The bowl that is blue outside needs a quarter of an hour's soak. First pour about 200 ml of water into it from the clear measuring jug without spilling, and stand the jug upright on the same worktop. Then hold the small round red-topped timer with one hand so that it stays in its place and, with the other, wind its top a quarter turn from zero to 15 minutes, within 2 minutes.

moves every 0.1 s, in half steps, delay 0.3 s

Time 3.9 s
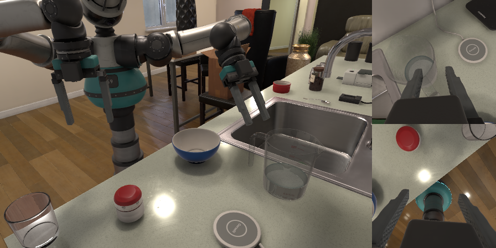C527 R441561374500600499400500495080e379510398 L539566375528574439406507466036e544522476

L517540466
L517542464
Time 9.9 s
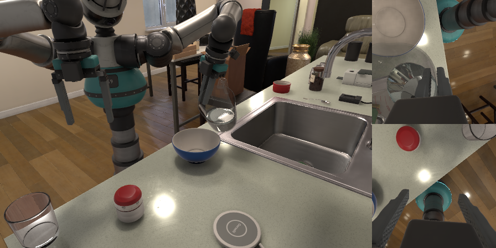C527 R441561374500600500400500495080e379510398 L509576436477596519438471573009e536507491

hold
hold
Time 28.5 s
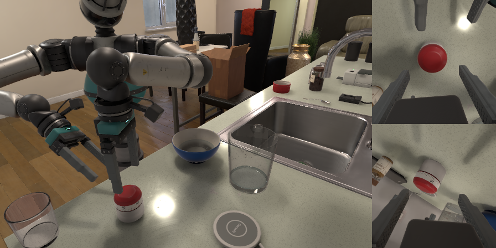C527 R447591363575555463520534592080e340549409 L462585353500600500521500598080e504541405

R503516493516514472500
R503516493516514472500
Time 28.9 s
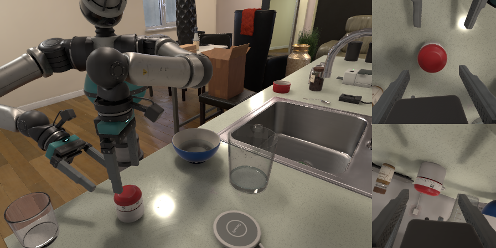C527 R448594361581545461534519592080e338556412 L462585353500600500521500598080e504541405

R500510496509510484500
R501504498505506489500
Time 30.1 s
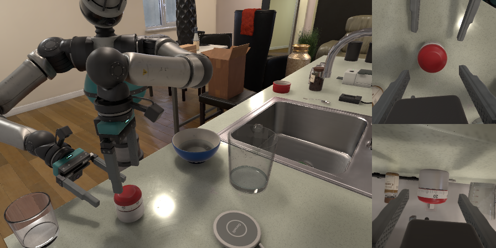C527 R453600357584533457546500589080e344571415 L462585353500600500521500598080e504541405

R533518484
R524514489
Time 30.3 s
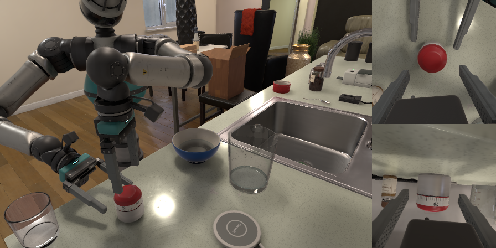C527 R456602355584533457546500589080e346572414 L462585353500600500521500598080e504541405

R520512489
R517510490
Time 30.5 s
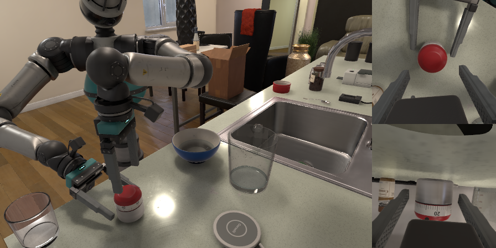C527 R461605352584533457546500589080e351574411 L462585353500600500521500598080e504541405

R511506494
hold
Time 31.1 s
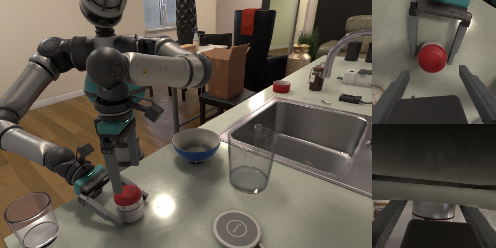C527 R465607350584533457546500589080e357575409 L462585353500600500521500598080e504541405

R500500500500500500460
R500500500500500500490
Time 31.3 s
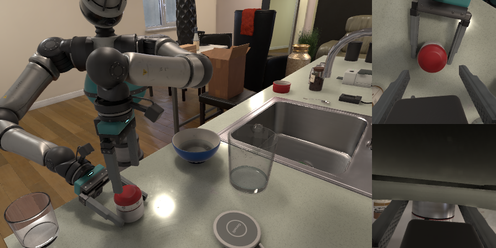C527 R465607350584533457546500589072e357575409 L462585353500600500521500598080e504541405

R500500500500500500490
R500500500500500500490
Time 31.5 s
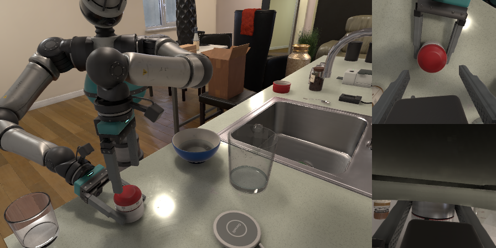C527 R465607350584533457546500589063e357575409 L462585353500600500521500598080e504541405

hold
hold
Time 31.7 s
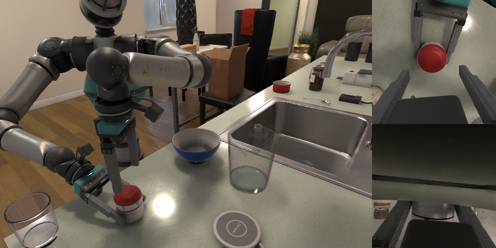C527 R465607350584533457546500589062e357575409 L462585353500600500521500598080e504541405

hold
L496518498
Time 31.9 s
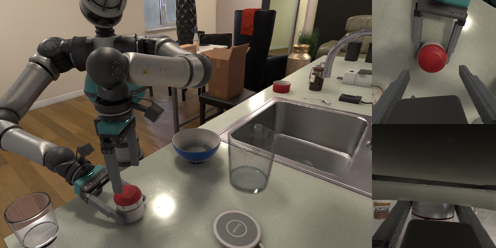C527 R465607350584533457546500589062e357575409 L462585353500600500521500598080e504541405

L493536497
L493546497
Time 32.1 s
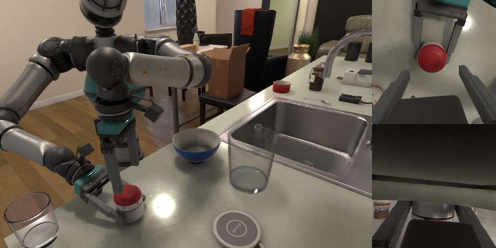C527 R465607350584533457546500589062e357575409 L462585353500600500521500598080e504541405

L494546498
L496540498
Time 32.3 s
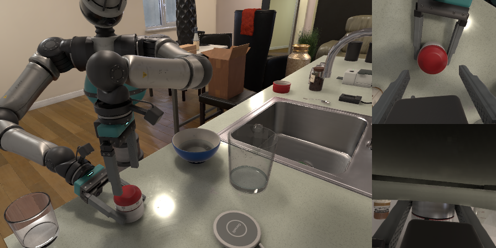C527 R465607350584533457546500589062e357575409 L462588352500600500521500598080e504542404

L498530499
L500524500
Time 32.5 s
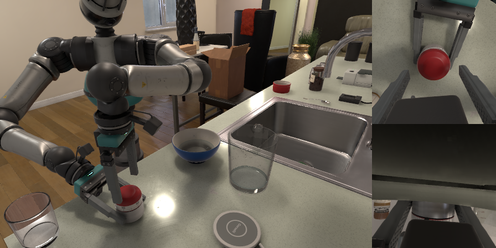C527 R465607350584533457546500589062e357575409 L461593352500600500521500598080e503544404

L500522500
L500514500
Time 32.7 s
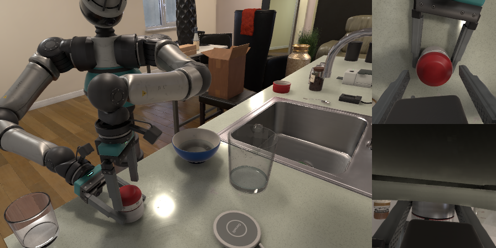C527 R465607350584533457546500589062e357575409 L460597352500600500521500598080e503546405

hold
hold
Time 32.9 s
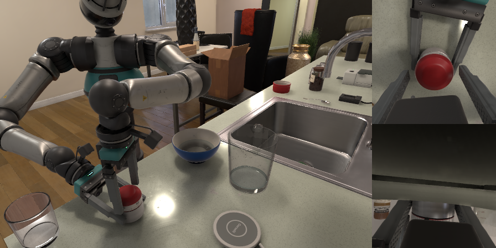C527 R465607350584533457546500589062e357575409 L460599352500600500521500598080e503548405

L500498500500500500460
L500498500500500500460
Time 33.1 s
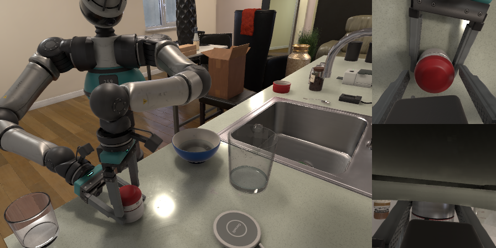C527 R465607350584533457546500589062e357575409 L460600352499600500521500598080e503549405

L500500500500500500460
L500500500500500500460
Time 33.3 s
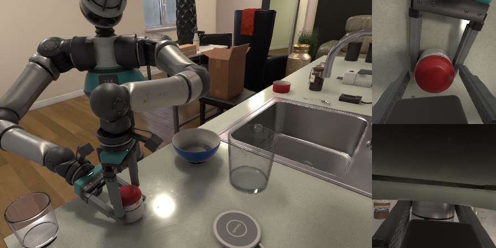C527 R465607350584533457546500589062e357575409 L460600352500600500521500598079e503549405

L500500500498500499490
L500500500498500499490
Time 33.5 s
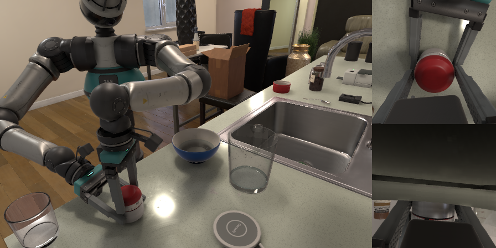C527 R465607350584533457546500589062e357575409 L460600352500600500521500598062e503548405

L500500500500500500490
hold
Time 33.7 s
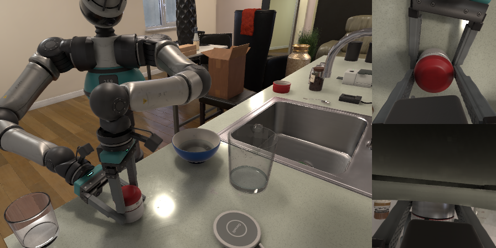C527 R465607350584533457546500589062e357575409 L460600352500600500521500598062e503548405

hold
hold
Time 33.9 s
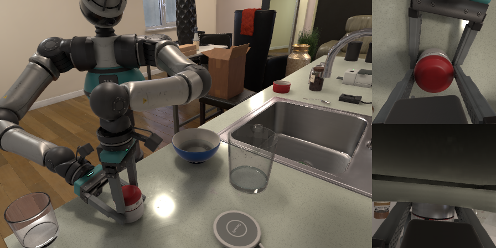C527 R465607350584532457546500589062e357575410 L460600352500600500521500598062e503549405

hold
hold
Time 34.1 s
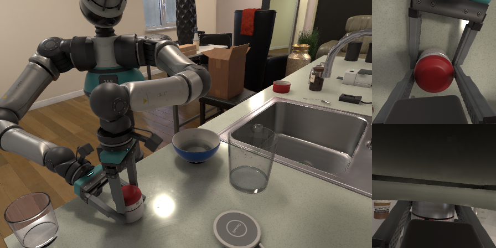C527 R465607350584533457546500589062e357575409 L460600352500600500521500598062e503549405

hold
L500500500500516500500
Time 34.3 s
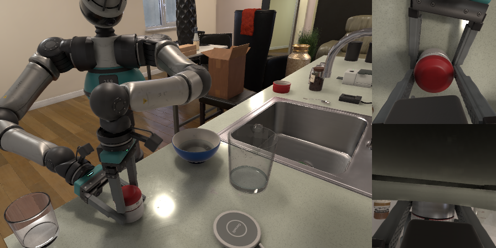C527 R465607350584533457546500589062e357575409 L460600352500600500521500598062e503549405

L500500500498532499500
L500500500498542499500
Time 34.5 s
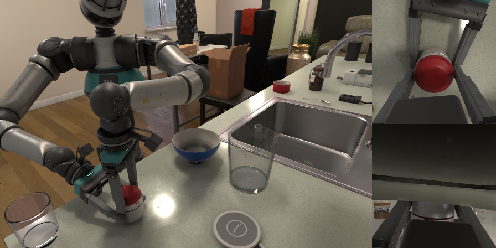C527 R465607350584533457546500589062e357575409 L460600352500600500521500598062e503549405

L500500500500548500500
L500500500499556502500
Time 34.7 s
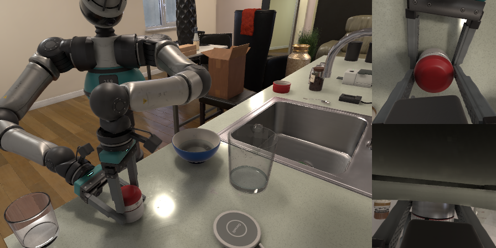C527 R465607350584533457546500589062e357575409 L460600352500600500528500596062e503548405

L500500500499560502500
L500500500499562502500
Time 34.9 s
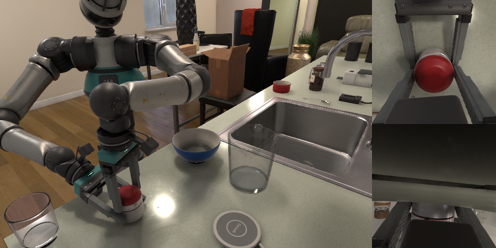C527 R465607350584532456546500589062e357576410 L460600352500600500543500590062e503548405

L500500500499566502500
L500500500499568502500e503492499
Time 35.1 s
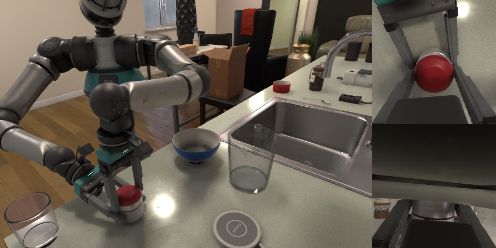C527 R465607350584533456546500589062e357576410 L460600352500600500562500579062e503548405

Re497488492 L500500500499566502500
L500500500499564502500
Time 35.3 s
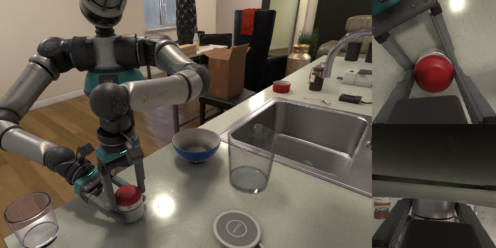C527 R465607350584533456546500589062e357576410 L460600352500600500578500562062e503548405

L500500500499562502500
L500500500499558502500
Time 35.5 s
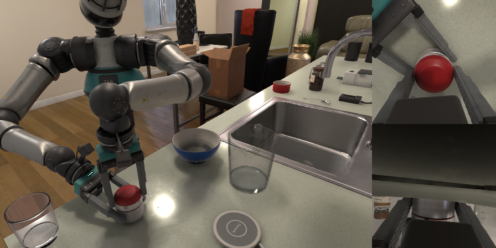C527 R465607350584533456546500589062e357576410 L460600352500600500591500541062e503547405

L500500500499554502500
L500500500499546502500
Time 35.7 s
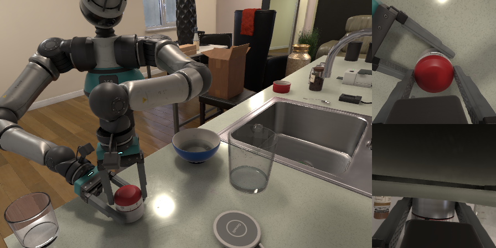C527 R465607350584533456546500589062e357575409 L460600352500600500598500518062e503547405

L500500500499538502500
L500500500499522502500
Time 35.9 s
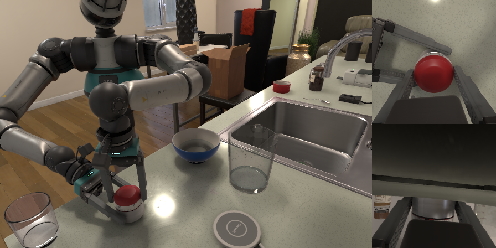C527 R465607350584533456546500589062e357574409 L460600352500600500600500497062e503546405

hold
hold
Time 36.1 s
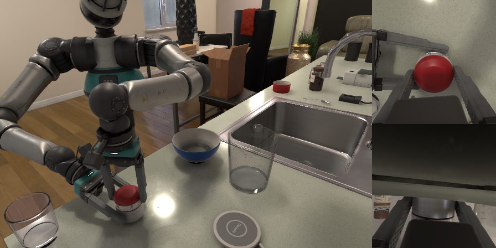C527 R465607350584533456546500589062e357574409 L460600352500600500598500481062e503546405

L500500500499500502518
hold
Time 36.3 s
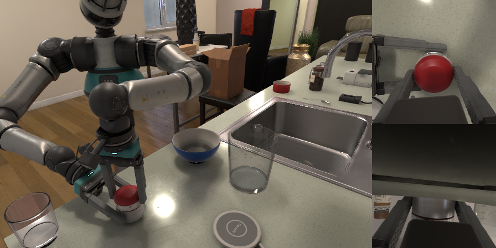C527 R465607350584533456546500589062e357574409 L460600352500600500597500475062e503546405

hold
hold
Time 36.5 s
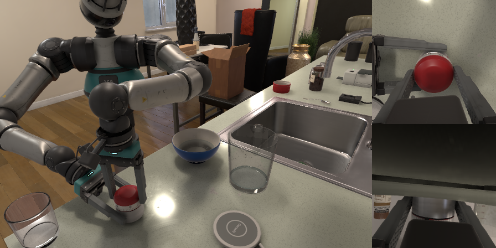C527 R465607350584533456546500589062e357574409 L460600352500600500597500475062e503546405

R499500502500500500518
hold
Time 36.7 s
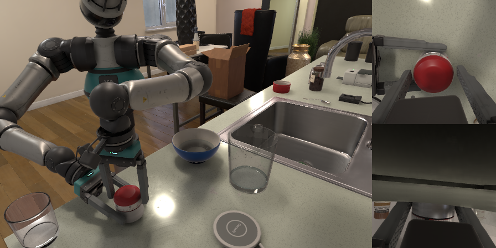C527 R465607350584533457546500589062e357574409 L460600352500600499597500475080e504546405

hold
hold
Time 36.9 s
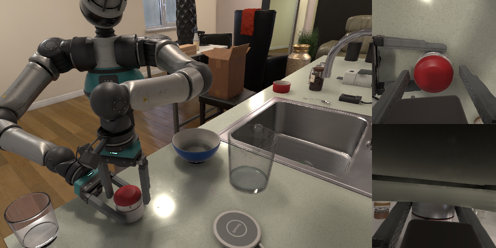C527 R465607350584532457546500589063e357574409 L460600352500600499597500475080e504546405

L500498500
L500478500
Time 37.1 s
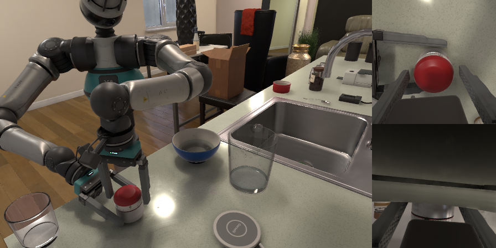C527 R465607350584533457546500589080e357574409 L460600352500600499597500475080e504546405

R497498501 L500454500
R483490508 L500432500e498458495
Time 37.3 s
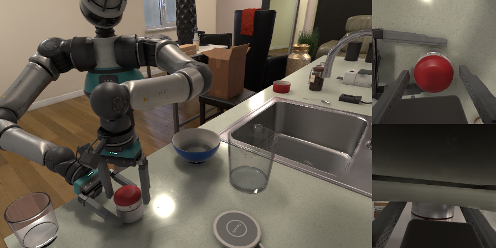C527 R465607350584533457546500589080e357574409 L460600352499600499597500475080e504546405

R464480517 L498418499
R445470527 L498424499
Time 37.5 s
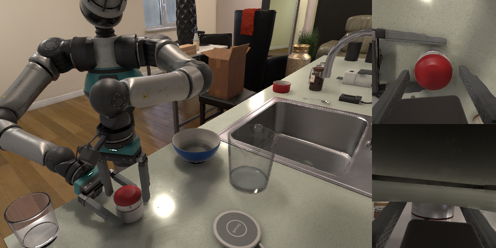C527 R465607350584533457546500589080e356574409 L461595352500600499597500475080e504544405

R437464532 L499444502
R443466528 L502470501
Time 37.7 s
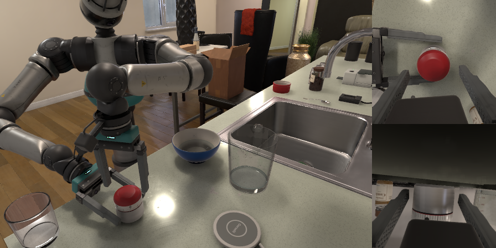C527 R462606352584533457546500589080e355574409 L461589352500600499597500475080e504542405

R456474522
R477486512
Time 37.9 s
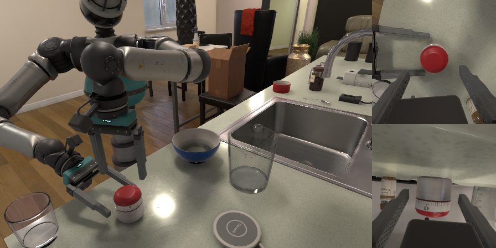C527 R456602355584533456546500589080e349573412 L460581352500600499597500475080e503537404

R494496504
hold
